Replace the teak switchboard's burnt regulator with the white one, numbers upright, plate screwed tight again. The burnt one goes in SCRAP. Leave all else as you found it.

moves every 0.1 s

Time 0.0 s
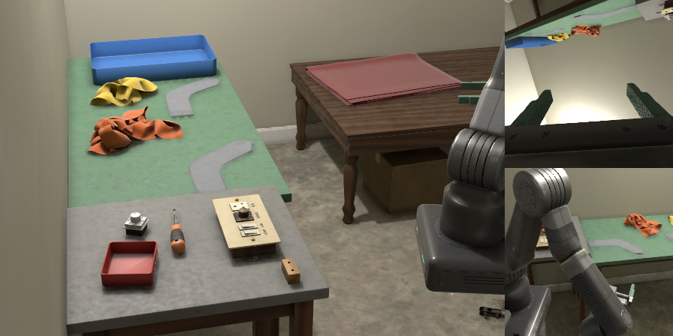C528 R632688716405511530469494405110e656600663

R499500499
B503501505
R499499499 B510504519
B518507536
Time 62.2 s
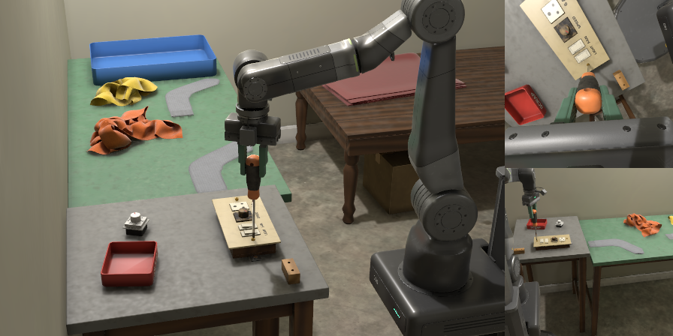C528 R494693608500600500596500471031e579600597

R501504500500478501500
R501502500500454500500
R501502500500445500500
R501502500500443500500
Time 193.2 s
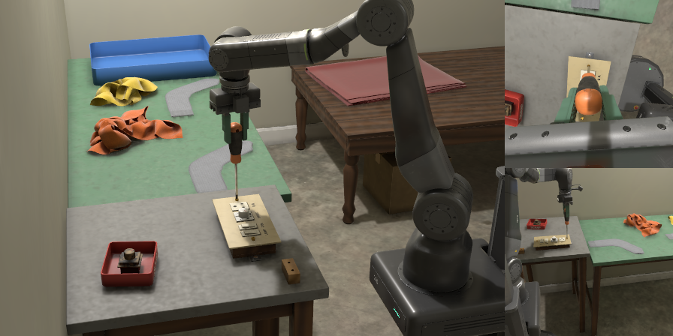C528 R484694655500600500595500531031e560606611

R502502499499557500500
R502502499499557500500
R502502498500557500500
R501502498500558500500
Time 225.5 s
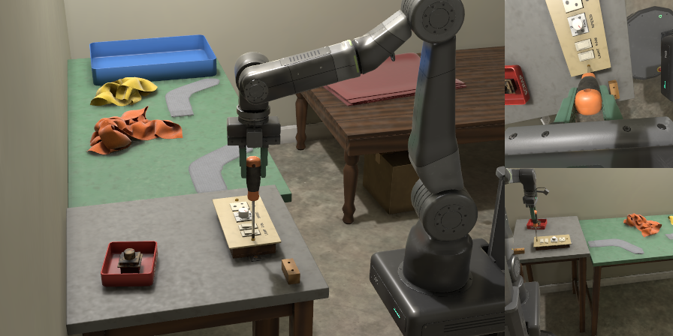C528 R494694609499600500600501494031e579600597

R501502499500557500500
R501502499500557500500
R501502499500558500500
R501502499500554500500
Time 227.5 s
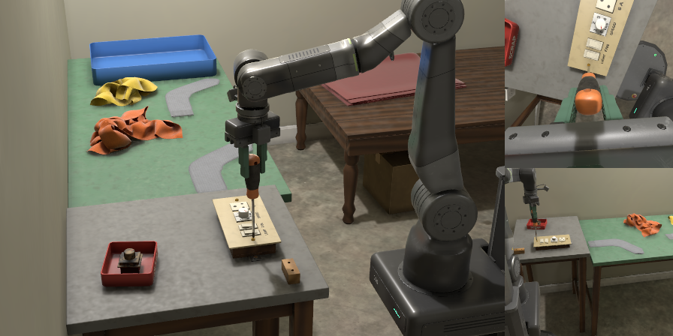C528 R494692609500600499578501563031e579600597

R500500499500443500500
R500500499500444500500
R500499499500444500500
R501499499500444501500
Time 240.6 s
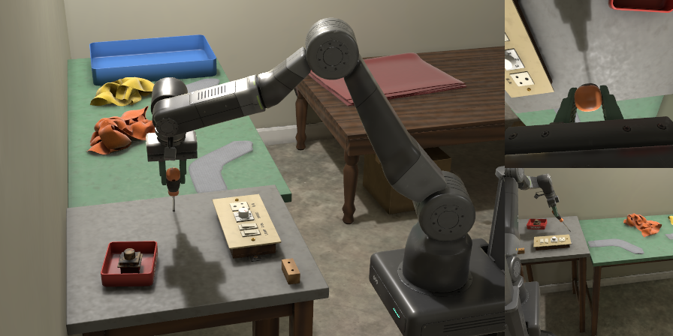C528 R448711633496597522401499485032e533619601

R506520474494500499500
R506523476494500498500
R505525478493501498500
R504526480494501499500
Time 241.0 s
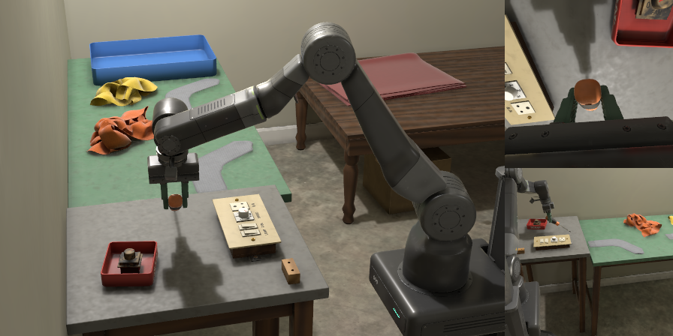C528 R449722622498599513401500486032e531621598

R504527483495500499500
R503528486496499500500
R503530489
R503529491499500500500
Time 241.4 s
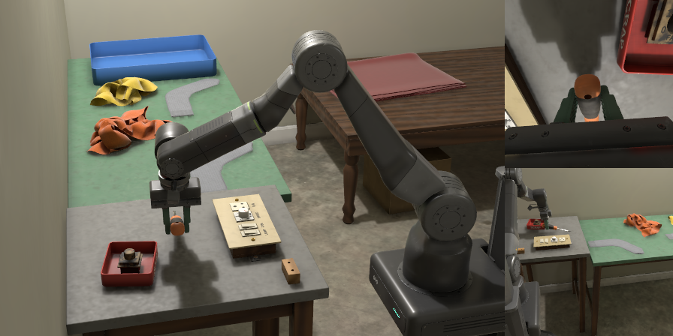C528 R450735616498600510401500485032e527624597

R502524494
R501516497
R501509499
R501504499
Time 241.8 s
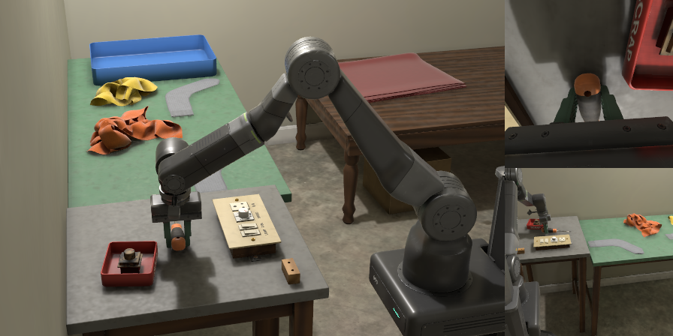C528 R450742615498599510401500486032e524627596

hold
hold
R501500500
hold
hold
hold
R501500500499500500518
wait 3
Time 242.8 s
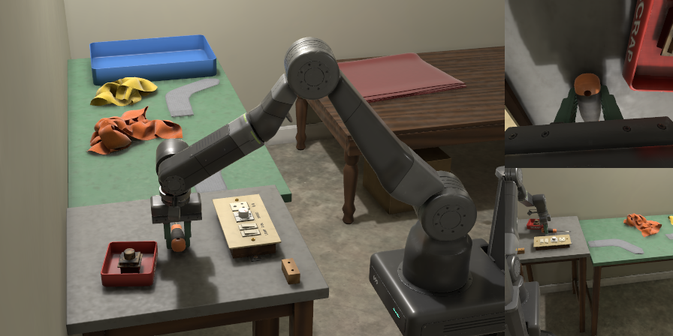C528 R450742615498600510401500486037e523627596

hold
hold
R501490499
R501474499
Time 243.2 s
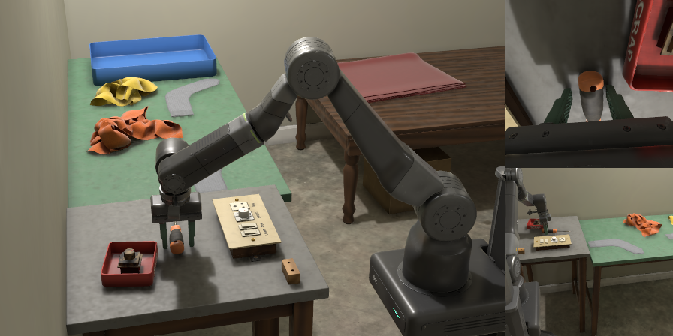C528 R450741615498600509401500486049e524627596

R503464500
R506464500500500501500
R510466499499500503540
R517469497499499505540
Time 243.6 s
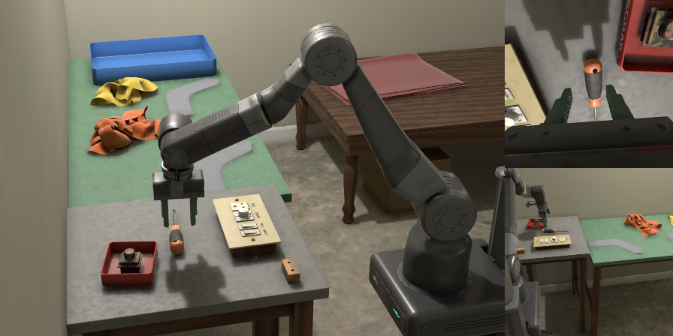C528 R452726615496600508401497485049e533619596

R525472497499499507540
R530475497498499508540
R532476497498499509540
R532477496498499509524
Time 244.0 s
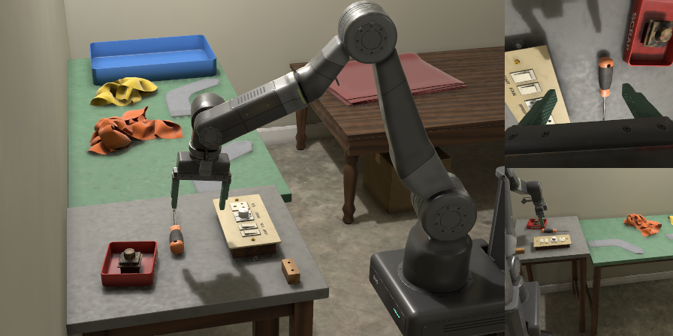C528 R464714613484598506402485484104e552608596

R532477496498498509500
R531477497498498509500
R524482498499499507500
R513491498
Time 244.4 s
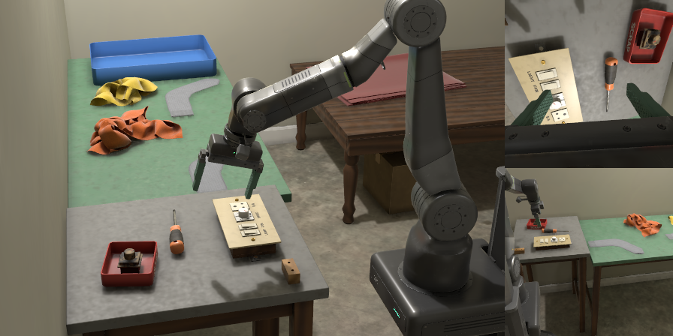C528 R477705612470595504406472482110e573602597

R504497499
R501500500500500500500
R500500500
hold
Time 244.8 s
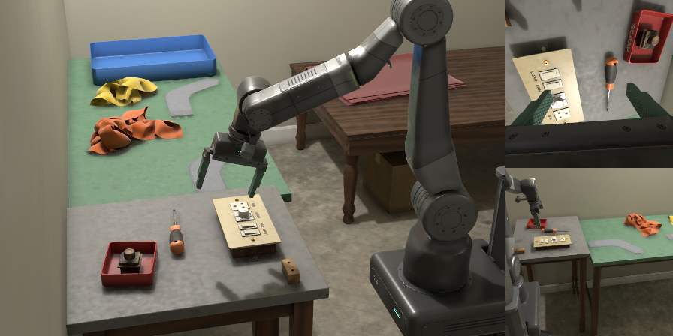C528 R478704611470595504406471482110e574601597

hold
hold
hold
hold
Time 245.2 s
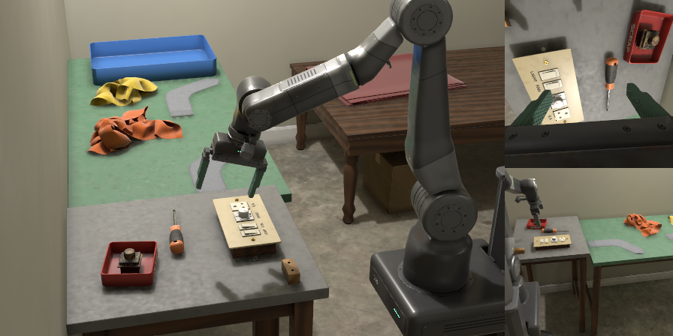C528 R478704611470595504406471482110e574601597

hold
hold
hold
hold
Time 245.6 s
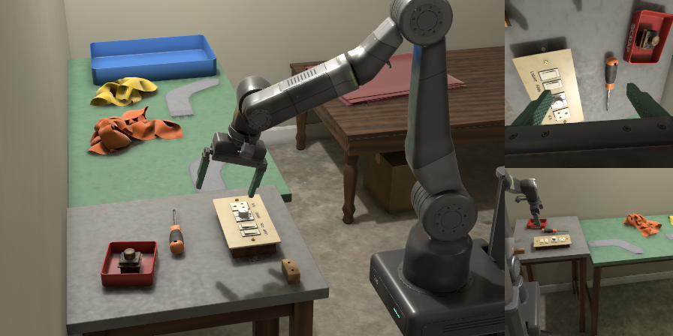C528 R478704611470595504406471482110e574601597

done
